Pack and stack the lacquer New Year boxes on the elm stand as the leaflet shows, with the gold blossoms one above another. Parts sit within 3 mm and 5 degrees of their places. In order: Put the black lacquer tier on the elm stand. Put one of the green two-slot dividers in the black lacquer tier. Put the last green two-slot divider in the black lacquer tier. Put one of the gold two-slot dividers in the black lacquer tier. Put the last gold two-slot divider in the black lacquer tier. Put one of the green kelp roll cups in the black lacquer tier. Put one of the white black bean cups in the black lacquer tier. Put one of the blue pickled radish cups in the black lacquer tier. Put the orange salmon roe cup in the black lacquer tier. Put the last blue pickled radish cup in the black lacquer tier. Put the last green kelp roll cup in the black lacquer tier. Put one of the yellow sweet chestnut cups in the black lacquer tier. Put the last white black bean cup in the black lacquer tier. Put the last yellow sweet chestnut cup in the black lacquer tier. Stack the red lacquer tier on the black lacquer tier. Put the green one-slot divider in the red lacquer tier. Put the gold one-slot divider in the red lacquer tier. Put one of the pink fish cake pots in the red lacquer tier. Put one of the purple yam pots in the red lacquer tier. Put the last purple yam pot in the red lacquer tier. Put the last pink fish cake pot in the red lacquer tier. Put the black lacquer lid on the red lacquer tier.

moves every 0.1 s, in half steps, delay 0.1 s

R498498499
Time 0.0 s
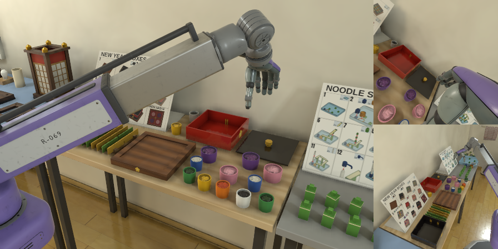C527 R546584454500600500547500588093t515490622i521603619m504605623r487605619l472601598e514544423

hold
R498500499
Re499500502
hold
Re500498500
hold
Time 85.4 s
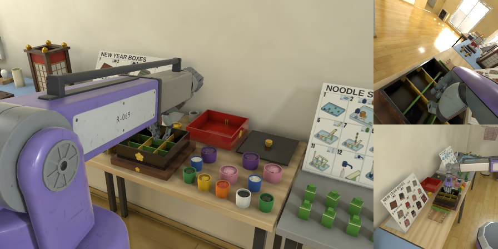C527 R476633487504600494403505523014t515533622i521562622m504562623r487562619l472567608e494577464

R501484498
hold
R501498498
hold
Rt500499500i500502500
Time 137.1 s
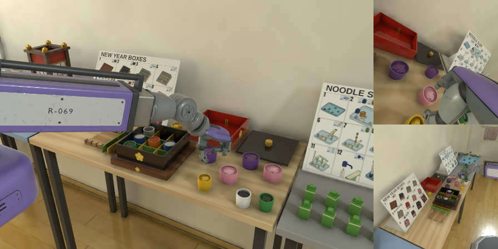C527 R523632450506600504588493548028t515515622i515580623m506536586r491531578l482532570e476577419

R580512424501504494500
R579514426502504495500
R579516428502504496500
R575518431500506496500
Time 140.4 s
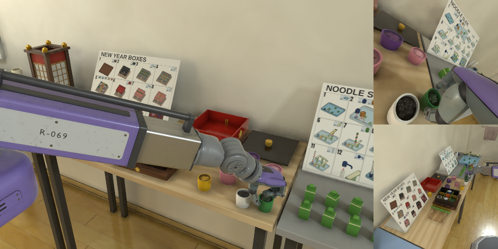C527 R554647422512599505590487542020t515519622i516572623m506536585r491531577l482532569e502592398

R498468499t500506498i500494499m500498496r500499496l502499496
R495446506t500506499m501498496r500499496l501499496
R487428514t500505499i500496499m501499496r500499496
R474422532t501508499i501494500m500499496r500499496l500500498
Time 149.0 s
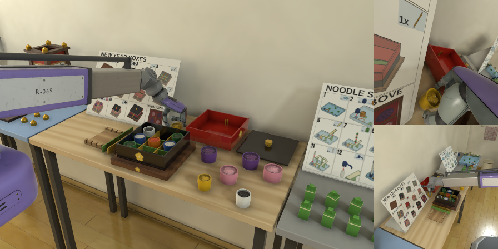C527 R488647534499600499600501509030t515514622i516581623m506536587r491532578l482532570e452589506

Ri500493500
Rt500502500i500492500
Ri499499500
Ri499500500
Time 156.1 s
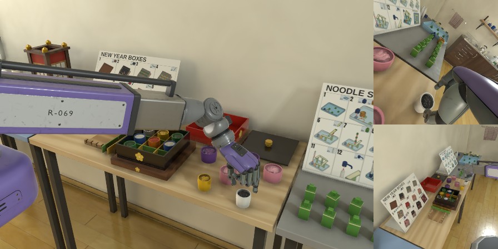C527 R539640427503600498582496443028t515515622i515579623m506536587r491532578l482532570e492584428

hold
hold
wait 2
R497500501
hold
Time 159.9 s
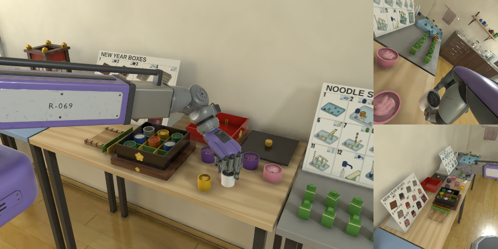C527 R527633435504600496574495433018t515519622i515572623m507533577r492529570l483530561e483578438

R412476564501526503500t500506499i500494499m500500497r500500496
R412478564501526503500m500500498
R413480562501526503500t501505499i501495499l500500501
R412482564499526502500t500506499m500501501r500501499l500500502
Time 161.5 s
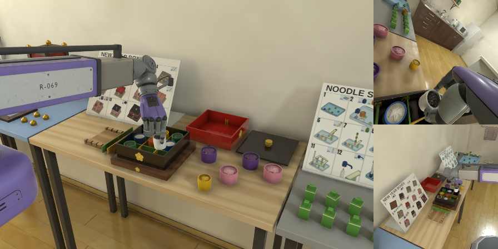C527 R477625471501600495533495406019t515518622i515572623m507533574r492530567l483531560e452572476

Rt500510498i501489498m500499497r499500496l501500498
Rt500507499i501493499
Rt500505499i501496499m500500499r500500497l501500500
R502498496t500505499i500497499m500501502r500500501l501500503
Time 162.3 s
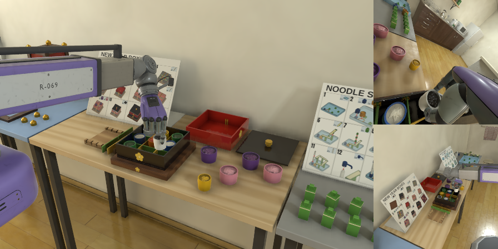C527 R477625470501600495533495406019t515518622i515572623m507533576r492529569l483531562e452572476

R501508498t500502500m499501504r500500503
R501528498502500501500m500501503r500500502l500501503
R501544498504500502500m500501502
R499550497t500502499i500499500m500501502r500500501l501500502
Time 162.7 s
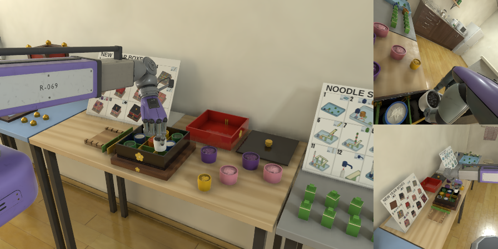C527 R477628470501600496533496406021t515517623i515571623m506535583r492530575l482532567e452574476

R499546497
R501540498
R501526498m500500501l500500501
R501512498
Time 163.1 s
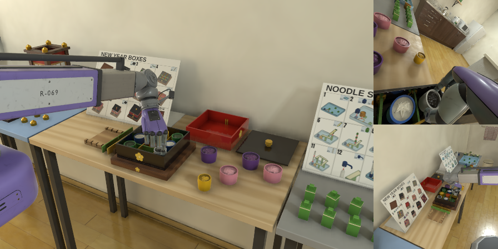C527 R477637470500600497533497406021t515517622i515571623m506536584r492530576l482532568e453582476

hold
hold
R501498498500498500500t500501500
R501498498500496500500t500500501i501500500
R501500498502494501500t500499500i500501500
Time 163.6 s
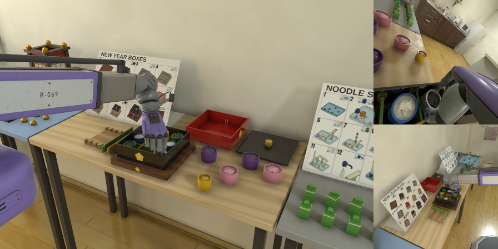C527 R477640470500600497534497406021t515517622i515571623m506536585r492530576l482531568e453584476

R501500498502494501500
R499498502500496500500t500499499i500502500
R498494504t500498500i500503500
R499480502t500495500i500507500
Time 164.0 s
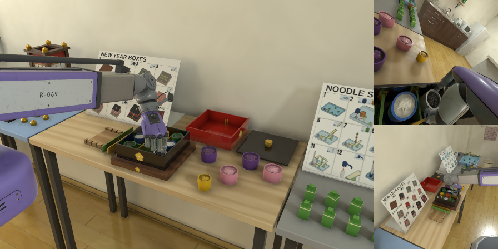C527 R477640471500600497537497407023t515516622i515572623m506536585r492530576l482531568e452583475

R500466500t500497500i500507500m500500501r500500501
R503456497t500499500m500501501r500501501l500501502
R509454491t500502500r500501501
R525462478t500503500
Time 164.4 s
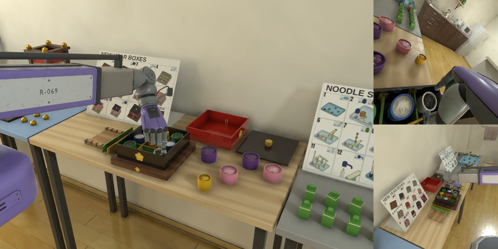C527 R477635471500600497537497407029t515512622i515577623m506536586r492530577l482531569e452578475

R545478463502502501500t500503500i500499500m500500501
R568494447502500501500i500499500
R581508438503498499500
R587520434503496499500
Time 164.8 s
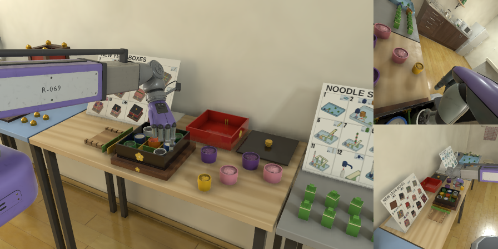C527 R486629464499600498537498407027t515516622i515578623m506536587r492531578l482532570e459574469

R587526434503494499500
R583530437502494501500
R574532443500494500500
R556530459501496498500
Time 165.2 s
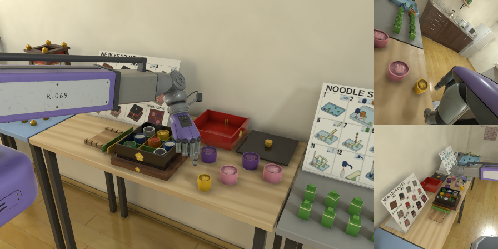C527 R504634451499600500540501408026t515516622i515578623m506536587r492531578l482532570e473578457

R536526474
R515518487501498498500
R505508494
hold
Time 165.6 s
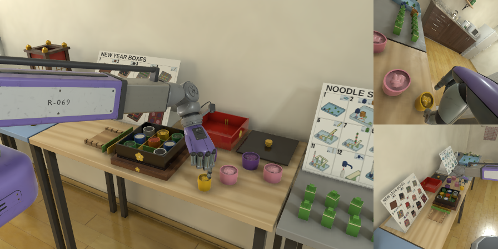C527 R512639445499600501542501409026t515516622i515578623m506536587r492531578l482532570e480582452

hold
hold
hold
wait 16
R500514500t500497500i500504500
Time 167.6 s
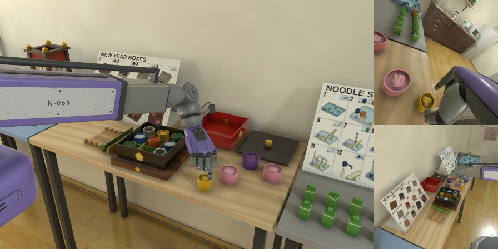C527 R512640445499600501542501409026t515516622i515578623m506536587r492531578l482532570e480582452

R500528500
R500532500
R498528499
R499518497
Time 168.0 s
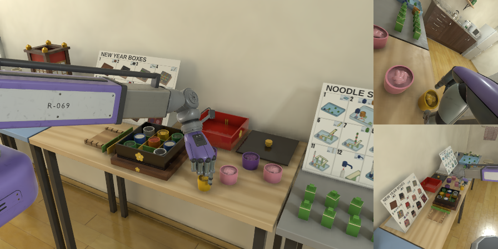C527 R512645445499600500542501409031t515513622i515582623m506536587r492531578l482532570e480586452

R501506498
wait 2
Rt500501500i500501500
Rt500505500i500498500
Ri500494500
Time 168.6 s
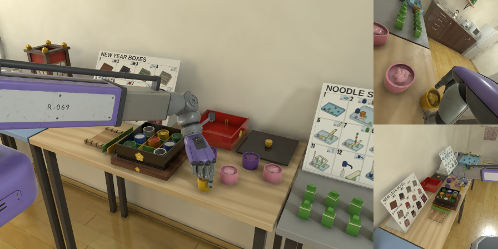C527 R512647445499600501542501409031t515514622i515582623m506536587r492531578l482532570e480588452

Ri500491500
Ri500498500
Ri500499500
Ri500498500
Rt500502500
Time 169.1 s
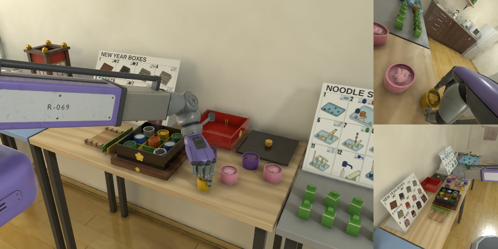C527 R512647445499600501542501409023t515518622i515576623m506536587r492531578l482532570e480588452

Rt500504500
Rt500504499i500495499m500500499
R500496500t501508498i501488498m500499496r500499497l501500498
R498480499m500498496r500499496l502499496
R497460501t501511498i501488499m500498496r500499496
R489436504t501513498i501488499m500498496r500499496l502499496
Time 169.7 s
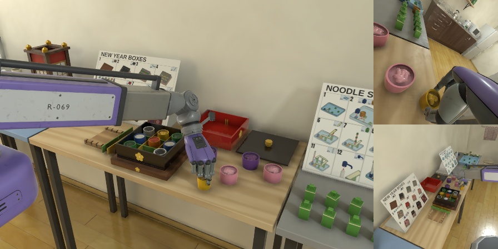C527 R512646445499600501542501409019t515519622i515571623m506536585r492531577l482532569e480587452

R479422512500498500500m500498496r500499496l501499496
R460422526500496500500t500510498i501489498m500499496r500499496l501499496
R442434535500496500500t500507499i501492499m500499496r500499496l501499496
R426452548500494500500t500505499i501494499m500499496r500499496l501500497
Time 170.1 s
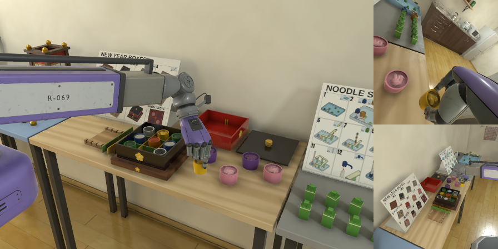C527 R508631448499600501544501410017t515520622i515571623m507533579r492530571l483530563e476575454

R416468554500494500500t500504499i501496499l500501499
R412482559499494502500t500503500i501497500m500501500r499501499l500501502
R410490558499494502500t500504499m500501502r499501501l500501504
R410496558500492500500t501509498i501492499
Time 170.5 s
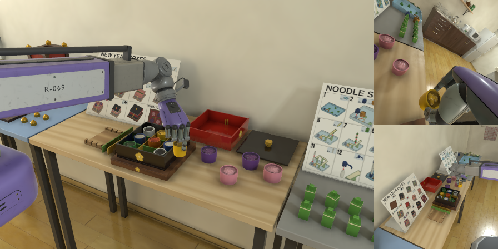C527 R491623459500600500547500412018t515519622i515572623m507533576r492529569l483531560e461569461

R410500558502492501500i501490499m500500499r500500497l501500500
R414504555501494503500t500506499i500493499m500500497
R422506551501494503500t500504499i500495499m500500498
R442508537t500503500i500496500m500500501r500500499l500500502
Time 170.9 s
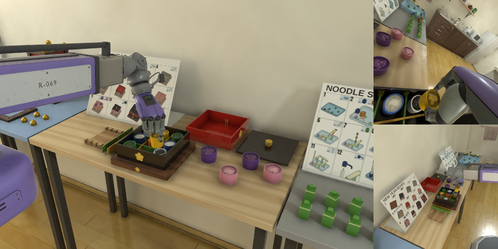C527 R473623471500600500552500414018t515520622i515572623m507533576r492530569l483531561e444569471

R460510526t500502500i500497500m500500503r500500501l500500503
R481506513499498502500t500508499i501493499l500501504
R494502504t500507499m500500499r500500499l501500501
Rt500508499m500500499
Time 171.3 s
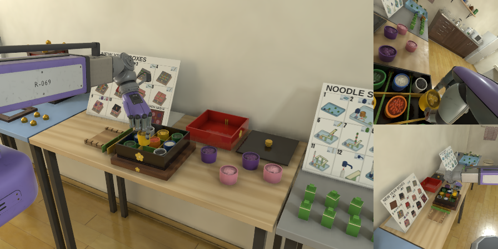C527 R463625477500600500554500416019t515519622i515571623m507533578r492530570l483531562e436570476

R501498498502500501500t500506499l501500500
R501498498t501511498i501491499m500500501
Rt501514497i501487498m500500498r500500497l501500499
R501502498t501515497i501486498m500499496r500499496l501500498
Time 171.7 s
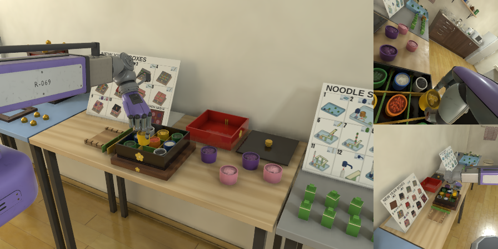C527 R463625477499600500554501416018t515519622i515571623m507533577r492530570l483531562e436570476

R501518498t501513497i501487498l501500497
R502536496502500501500t501511498i501489499m500499496r500499496
R502548496t501508499i501491499m500500498r499500497
R501550498502500501500t500506499i501493499m500500501r499501499l500501501
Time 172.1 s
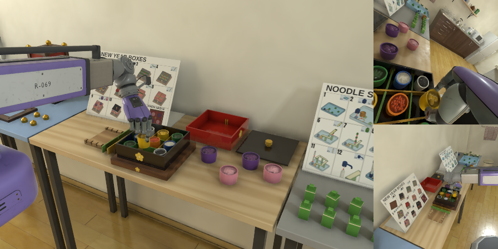C527 R463629477499600501554501416017t515520622i515571623m507533573r492529567l483530559e437573475

R501546498502500501500t500505499i501494499m500501504r499501501l500501504
R501534498t500505499i500496499m500501506r500501503l500501505
R501518498m500501506r500501504l501500506
Rt500505500i500497500m499501505r500500504l501500505
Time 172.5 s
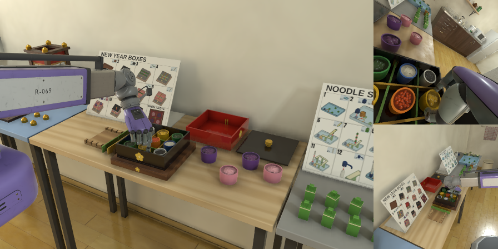C527 R464639477498600501554502416019t515518622i515570623m507533576r492530568l482531561e437581475

R501500498t500504500m499501504r499500503l500500505
Rm500501504r499500503l500501504
Rt500503500i500498500m500501502r500500501l500501502
R501500498500504500500t500501500i500499500m500500499r500500499l501500499
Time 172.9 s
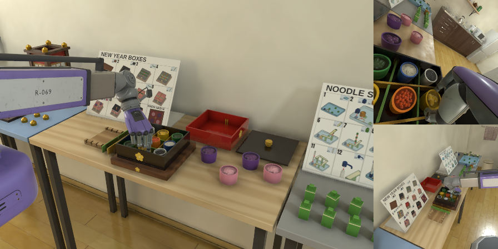C527 R464639477498600502554502416019t514518623i515571623m506534581r492530573l482531565e437582475

R501500498500506500500t500500499i500501500r501500498
R501500498500506500500t500499500m500499498
R500500500500504500500i500502500l500500499
R499498502t500499500
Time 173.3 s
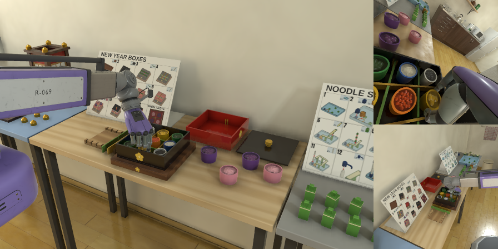C527 R464640477499600502552502414021t514517622i515571623m506534581r492530574l483531565e438582476

R498494504t500497500i500504500
R499478502t500494500i500507500m500501502r499500501l500500502
R500464500t501495500i500508500m500501503r499501503l500501504
R499458497t501499500i500505500m500501503l500501502
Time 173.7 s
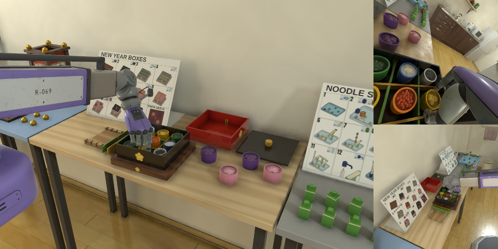C527 R463638478499600502550502414026t514514623i515576623m507534581r492530573l482531565e438581477

R499462497t501502500m500501503r500501503l500501502
R501476498t500503500m500501503l500501502
Rm500501503l500501504
Rr500500501
